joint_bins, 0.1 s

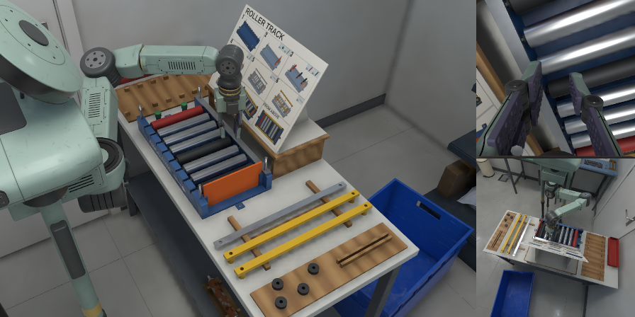R joints -73 108 77 110 68 96 -111, 652 108 140, 0 0 -100, -94 33 0, 30. Torso joints 618. Base. Camera 86 -857 1076, 38 62 -68, 86 -52 1

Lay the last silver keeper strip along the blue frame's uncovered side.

132 128 126 134 127 128 132 63 128 128 128 128
